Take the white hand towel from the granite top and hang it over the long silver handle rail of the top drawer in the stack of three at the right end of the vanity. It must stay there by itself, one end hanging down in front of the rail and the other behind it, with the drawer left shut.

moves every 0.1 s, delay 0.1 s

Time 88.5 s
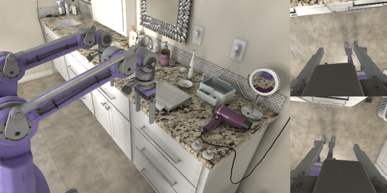C535 R503631409500600500560500420080e421582348 L453642492500600500560500420080e375585425

hold
R503510498503499497500 L504501501502504500500
R509526496508497492500 L510503502506511499497
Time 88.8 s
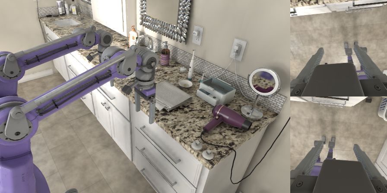C535 R503633409502600502560500420080e420582347 L453642493500600501558501418080e375585425

R512536494511496489500 L513505502508516498500
R513538493512495489500 L514505503508517499500
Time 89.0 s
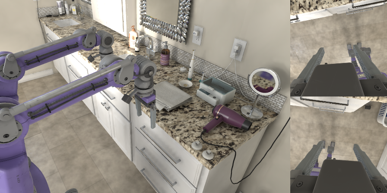C535 R506641408510599510563502422080e414581343 L456643493502600507548505412077e374585424

R513538494512495489500 L515505504508516499500
R513537494512496488500 L515505504509516499496
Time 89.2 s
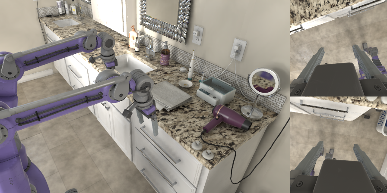C535 R508647407515597517565503424080e412580341 L458644494503599511539509408077e375585424

R512537494512496488500 L515505503509517498500
R512537494512495489500 L515505503508517498500
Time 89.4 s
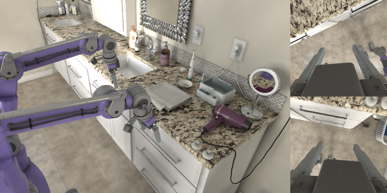C535 R511656406523593527568504427080e408580339 L462645495506598518528515405073e374585423

R513536494512495489500 L515504503508516499500
R513536494512496488500 L516505503509516499497
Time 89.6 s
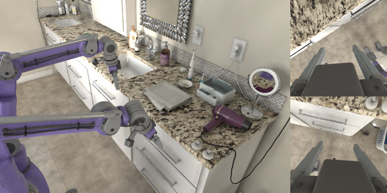C535 R514666404531587539572505431080e405580339 L466647495510597524513522403073e374584422

R512536493512496488500 L515505503509516498500
R511536493512496489500 L515504503508516498500
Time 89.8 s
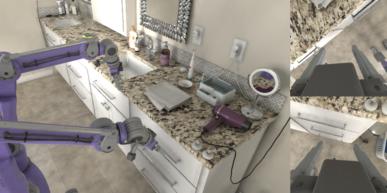C535 R517674402538579548574505433080e407580340 L469648496515595529501529404070e373584421

R511536494512496489500 L515504503508517499500
R512536494511495489500 L516505503508517499497
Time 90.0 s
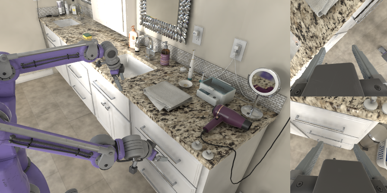C535 R519680401541573554576505435080e409580341 L472648497518593531492533406070e373584421

R512535493511495489500 L516505502508516498500
R511535493512495489500 L516504502508516498500
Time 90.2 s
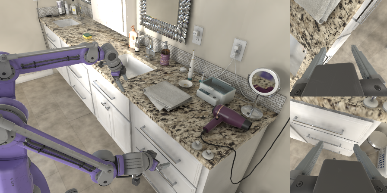C535 R522690400546562564579503439080e424583346 L476650497525590535478540411067e373584421

R510535493512496489500 L515504502509516499500
R510535493511496489500 L516504502509516499496
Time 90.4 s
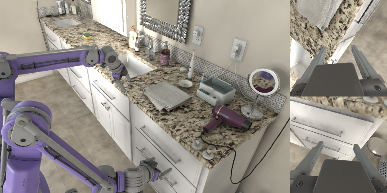C535 R525697398549551571581502442080e439588348 L479650498530588538468546417067e373584420

R507526494508496492500 L516504502508517498500
R503512497 L515504502508517498500
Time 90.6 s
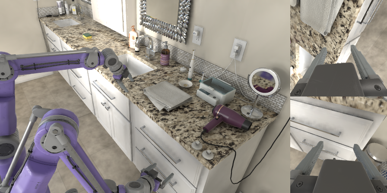C535 R526703397550544574583500444080e447593349 L482651498534586539461551423063e373584420

L514504501508516499500
L515504501508516499497
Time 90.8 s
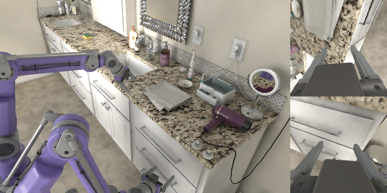C535 R527704396550542576583500445080e453597349 L486652499541582539450557435063e373584421

R499500501500500500500 L517506502508515498500
L517509504507514498500
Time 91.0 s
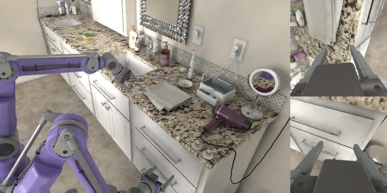C535 R526704397550542576583500445080e453597349 L490654499547579539443561445060e374584421

R500500500 L518513507505510499500
L520519511503506500500
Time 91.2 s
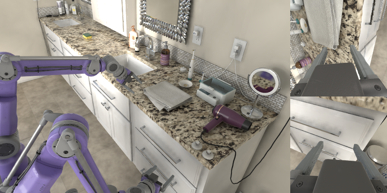C535 R526704397550542576583500445080e453597349 L494656500551577538440564452060e376585423

L522524513502504500500
L522526515
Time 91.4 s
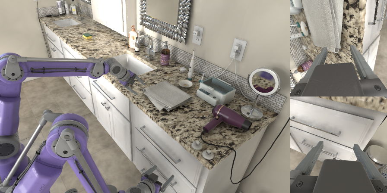C535 R526704397550542576583500445080e453597349 L497660502552577538438564454060e378586424

L516520512
hold
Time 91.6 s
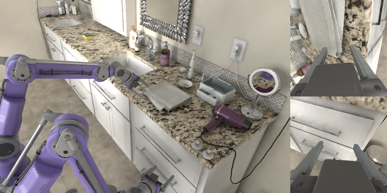C535 R526704397550542576583500445080e453597349 L503666506552577538438564455060e385590429

L500501501
hold
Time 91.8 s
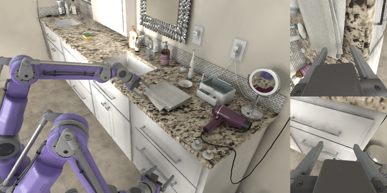C535 R526704397550542576583500445080e453597349 L503667506552577538438564455060e386591429

L500500500
L504506503
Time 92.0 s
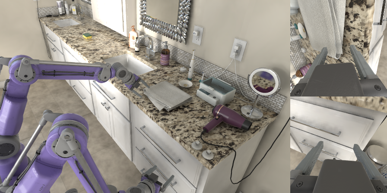C535 R526704397550542576583500445080e453597349 L503667506552576538438564455060e386591429

L510515508
L514519511500501500500
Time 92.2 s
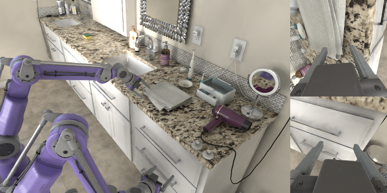C535 R526704397550542576583500445080e453597349 L505670508552576538438564455060e388592431

L516516512
L515510511
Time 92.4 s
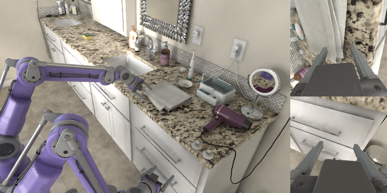C535 R526704397550542576583500445080e453597349 L508673511552577537438564456060e392595433

L514504509
L511501507
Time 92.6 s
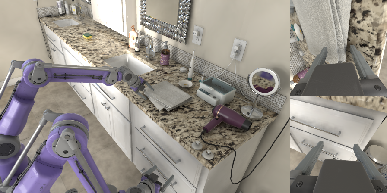C535 R526704397550542576583500445080e453597349 L511674513552577537438564456060e395598435

L507500505
L504497503
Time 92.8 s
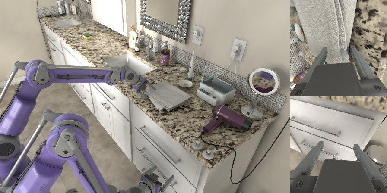C535 R526704397550542576583500445080e453597349 L513675514552577537437564456060e396599436

L501491501
L500488500
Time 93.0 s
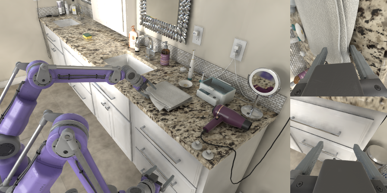C535 R526704397550542576583500445080e453597349 L513674514552577537438564456060e396599436

L500488500
L505490503
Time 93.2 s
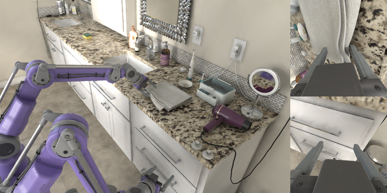C535 R526704397550542576583500445080e453597349 L513671514552577537438564456060e396599436

L512493508500500500492
L514499510498500502500
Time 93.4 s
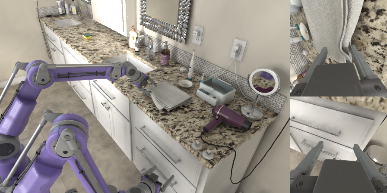C535 R526704397550542576583500445080e453597349 L515669515552577537438564456060e396599436

L511504508495500506482
L506507504494500509500
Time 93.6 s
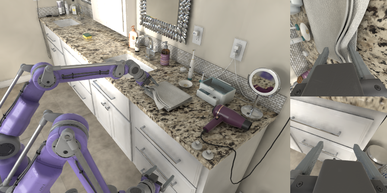C535 R526704397550542576583500445080e453597349 L518669518549580534435560453042e401605440

L502508501494500509485
L499508499495500506500
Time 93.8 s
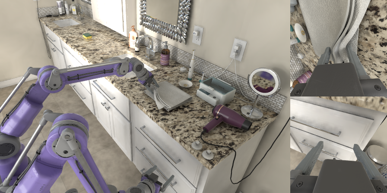C535 R526704397550542576583500445080e453597349 L519671518543585531431553451028e405610442

L496507498498500503490
L496506498500500501490
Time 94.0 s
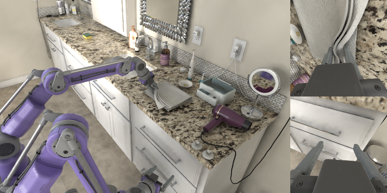C535 R526704397550542576583500445080e453597349 L518672518541586529430550450021e406611443

L497505497500500500490
hold
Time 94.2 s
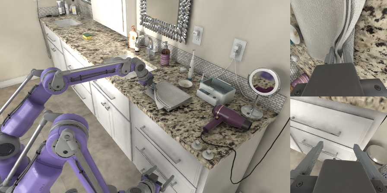C535 R526704397550542576583500445080e453597349 L517674517541587529429550450012e405610442

L500502500
L500501500500500500494
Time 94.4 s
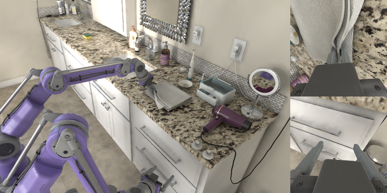C535 R526704397550542576583500445080e453597349 L517674517541587529430550450012e405610442

L500500500500500500494
L500500500500500500495
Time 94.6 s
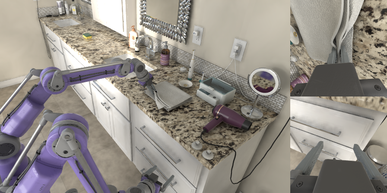C535 R526704397550542576583500445080e453597349 L517674517541586529430550450009e405610442

L500501500500500500495
hold
hold
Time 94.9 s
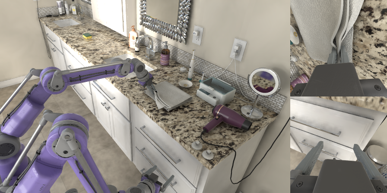C535 R526704397550542576583500445080e453597349 L517674517541586529430550450009e405609442

L503479501502500497500
L507458502505499493500
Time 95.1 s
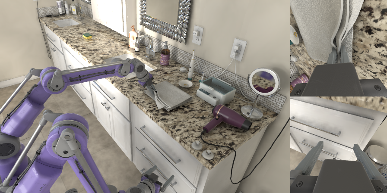C535 R526704397550542576583500445080e453597349 L518673517542586529430551450009e404609441

L508450501507499491500
L507449501508499490500
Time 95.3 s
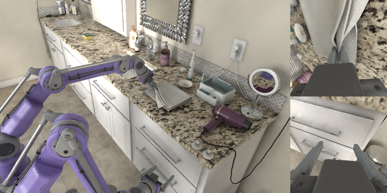C535 R526704397550542576583500445080e453597349 L519665517545583532432555451009e404607441

L507449501507500490500
L506450500507500490500
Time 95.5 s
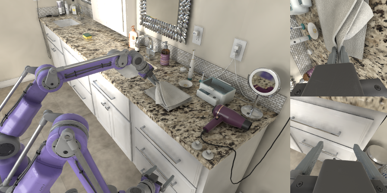C535 R526704397550542576583500445080e453597349 L521651517551577538438564455009e401603438

L503451495507499490500
L499452490506499491500
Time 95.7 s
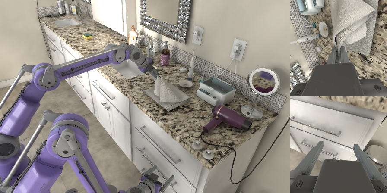C535 R526704397550542576583500445080e453597349 L522640517556572541442570458009e398600436

L496453484505500493500
L493454480505500494500
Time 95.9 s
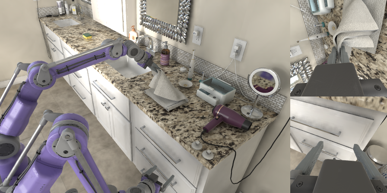C535 R526704397550542576583500445080e453597349 L521630514560567544446575460009e395597433

L490455476505500494500
L488455473504500494500
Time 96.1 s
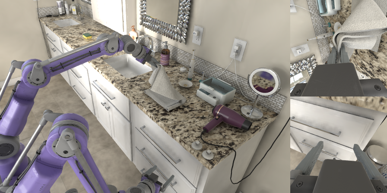C535 R526704397550542576583500445080e453597349 L520620510562563547449578463009e390593429

L487455472504500494500
L488457472504500494500
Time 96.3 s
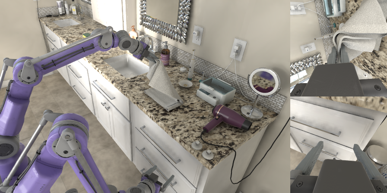C535 R526704397550542576583500445080e453597349 L517612505564560548452580464009e388591428

L489461471503500495500
L490466467503500496500
